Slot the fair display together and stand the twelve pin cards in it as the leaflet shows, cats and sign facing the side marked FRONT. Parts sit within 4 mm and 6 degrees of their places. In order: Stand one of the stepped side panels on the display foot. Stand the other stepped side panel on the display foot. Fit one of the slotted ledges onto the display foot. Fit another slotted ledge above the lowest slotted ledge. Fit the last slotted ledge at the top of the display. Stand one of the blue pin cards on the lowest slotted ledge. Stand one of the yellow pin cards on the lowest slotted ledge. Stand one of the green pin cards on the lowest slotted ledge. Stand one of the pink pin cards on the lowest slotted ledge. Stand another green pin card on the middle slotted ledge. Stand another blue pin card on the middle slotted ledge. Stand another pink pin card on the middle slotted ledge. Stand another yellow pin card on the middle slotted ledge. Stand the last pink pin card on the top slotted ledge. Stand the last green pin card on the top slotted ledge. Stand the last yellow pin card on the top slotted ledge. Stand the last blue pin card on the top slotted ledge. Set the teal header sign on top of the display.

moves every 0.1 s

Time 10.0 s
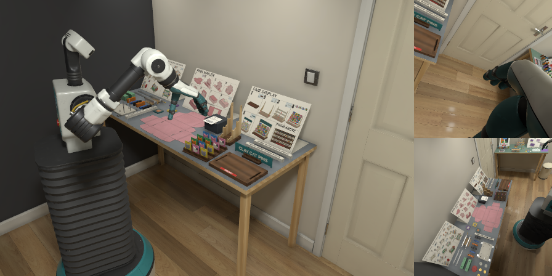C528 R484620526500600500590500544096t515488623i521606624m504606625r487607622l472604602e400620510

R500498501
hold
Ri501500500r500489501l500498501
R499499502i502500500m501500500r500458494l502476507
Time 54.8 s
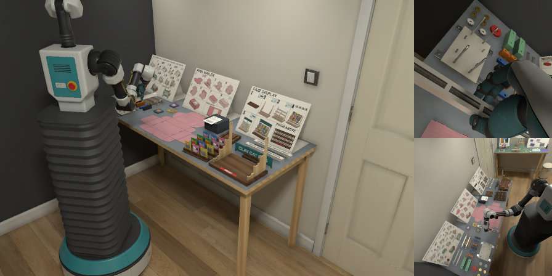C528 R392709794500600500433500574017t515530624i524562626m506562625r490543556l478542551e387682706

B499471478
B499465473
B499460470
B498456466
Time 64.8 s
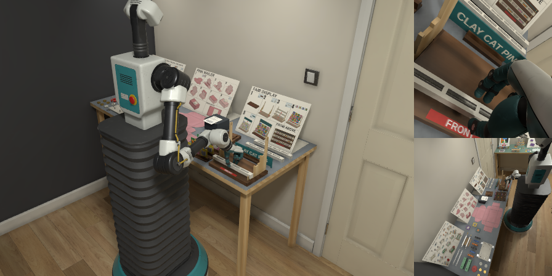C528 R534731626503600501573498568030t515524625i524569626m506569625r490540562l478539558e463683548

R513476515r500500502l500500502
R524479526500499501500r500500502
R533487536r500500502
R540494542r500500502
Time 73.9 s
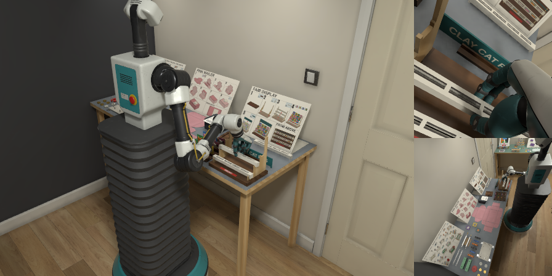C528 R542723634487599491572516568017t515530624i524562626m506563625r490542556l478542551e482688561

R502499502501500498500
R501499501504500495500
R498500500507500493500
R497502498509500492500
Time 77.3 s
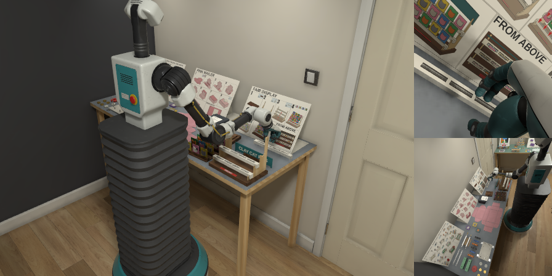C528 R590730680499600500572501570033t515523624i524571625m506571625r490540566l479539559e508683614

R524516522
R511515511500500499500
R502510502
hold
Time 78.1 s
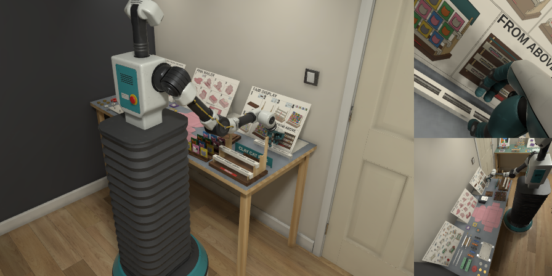C528 R595736684500600500572500570033t515523624i524571625m506571625r490540566l479539559e513677623

R499505500
R499509499
R498511499t500501500i500499500m500499500
R498512499t500505500i500495500m500495500
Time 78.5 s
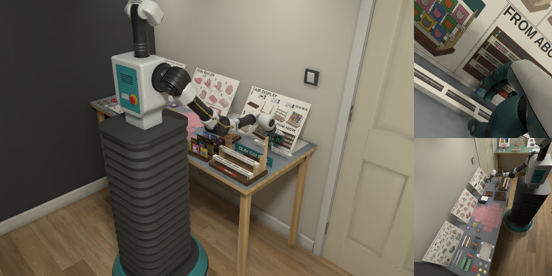C528 R595740684500600500572500570032t515524624i524570625m506570625r490540566l479539559e513676623

R498510500
R499506500t500505500i500495500m500495500
Rt500504500i500495500m500495500
Rt500505500i500495500m500495500
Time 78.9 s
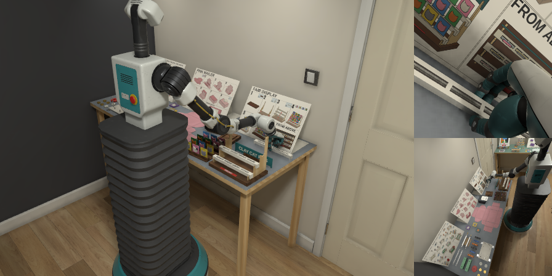C528 R595743684500600500572500570020t515529625i524564626m506564625r490540566l479539559e513676624

Rt500499500i500497500m500495500
Rt500504499m500499499
Rt501510497i499496498m500497498r500500498l500500498
Rt501516496i499494498m500496498r500500497
R498498499t501515496m500495498l501500497
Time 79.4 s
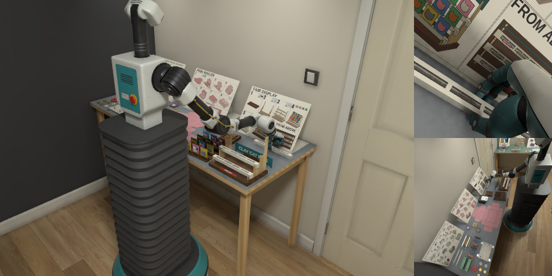C528 R595743684500600500572500570018t515530624i524563625m506563625r490540564l479539558e513676624

R497497498i499493498m500494498r500500497
Ri499492498r500500497l501500498
Rl500500498
Rr500500497l500500498
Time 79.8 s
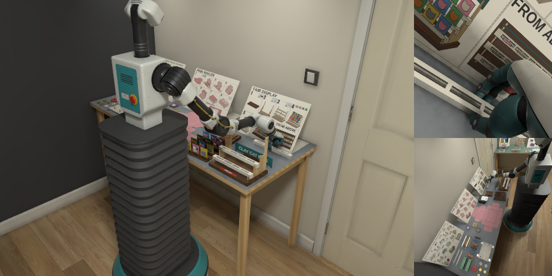C528 R595743683500600500572500570017t515530624i524562626m507563625r490540561l479540555e513677623

hold
Rt502514496r500501497l500501498
hold
R499496500
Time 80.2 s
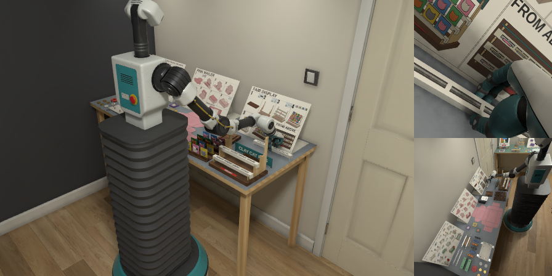C528 R595742683500600500572500570017t515530624i524562626m507563625r490541558l479540552e513676623

R497490498m499493497r500501498l500501499
R494481496499500500500
R486471488498500501500
R479462481r499502499l500501499
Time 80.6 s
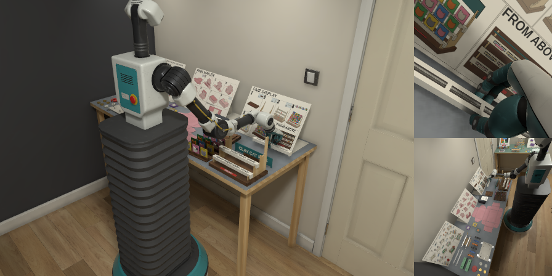C528 R592735681499600499572501570017t515530624i524562626m506563625r490542556l478541552e511679620

R472457474498500502500
R469454472497500503500
R468453471496500503500
R468452471496500503500
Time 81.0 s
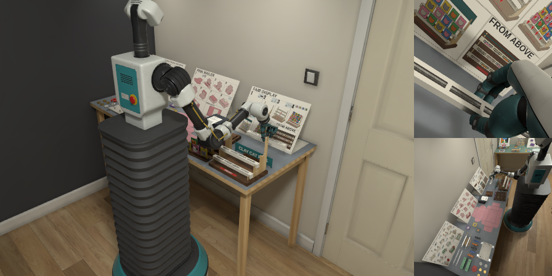C528 R581718670497600495572505569017t515530624i524562626m506563625r490543556l478542551e505686608

R468453471497500504500
R468453471497500504500
R468453471497501504500
R468452471496501503500
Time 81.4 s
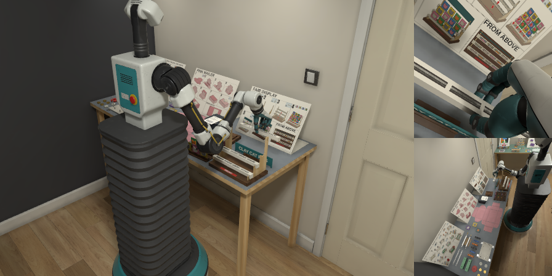C528 R569701659493599492572510568017t515530624i524562626m506563625r489543556l478542551e504688598

R468453472496500504500
R468452472496500504500
R467455471497500504500
R467461469497500503500
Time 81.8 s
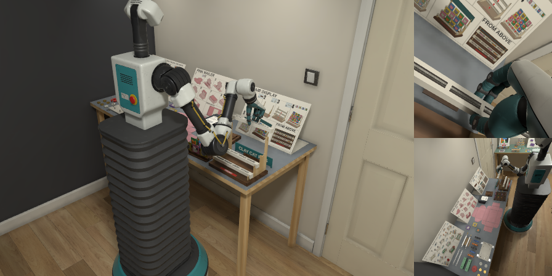C528 R557684647490599488572515568017t515530624i524562626m506563625r489543556l478542551e509685589

R468489471499500501500
R471521475502500499500
R478547484505500497500
R488555493507500495500
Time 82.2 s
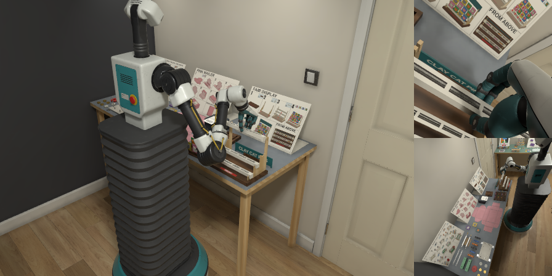C528 R548693638492599492572511568017t515530624i524562626m506563625r489543556l478542551e506682566

R498552502505500498500
R505543507501500503500
R508529509498500506500
R507518508497500507500
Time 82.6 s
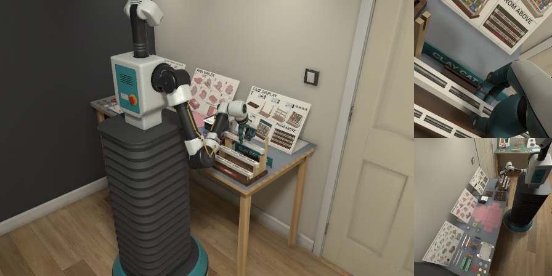C528 R549708640489599493572513568017t515530624i524562626m506563625r489543556l478542551e495687565

R504507505497500504500
hold
hold
R499498501
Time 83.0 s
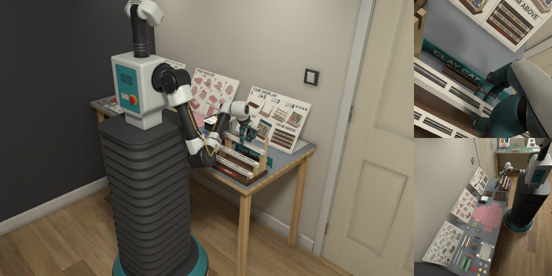C528 R550709641486599491572516568017t515530624i524562626m506563625r489543556l478542551e495688569

hold
R500499501501500500500
R500500501501499500500
R500501501501498500500
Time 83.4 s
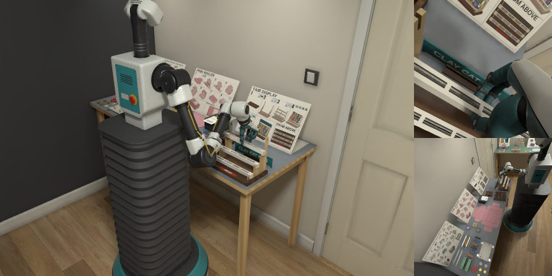C528 R550710641486599492571516569017t515530624i524562626m506563625r489543556l478542551e496687568

R500503501
R500504501
R500504502
R499503502
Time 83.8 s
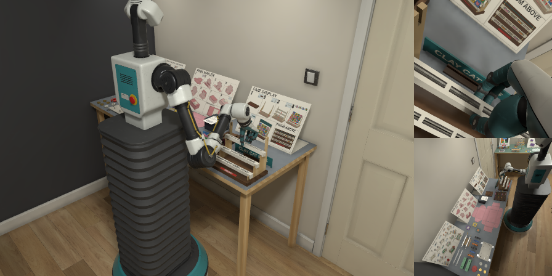C528 R550712641486599492570516569017t515530624i524562626m506563625r489543556l478542551e495687567

R498501503
R497500503499500499500
R497501503498500498500t500514496m500494498
R498502503498500498500
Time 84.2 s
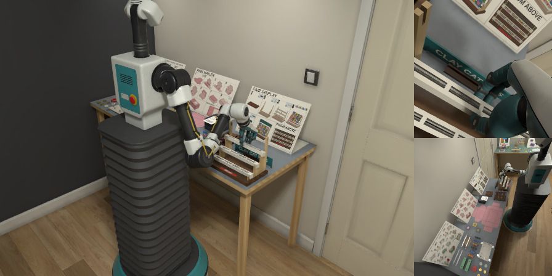C528 R549712642487599491571515569017t515530624i524562626m506563625r489543556l478542551e493689570

R500501503
R501499502499500499500
R502499502500500499500
R501499501502500497500
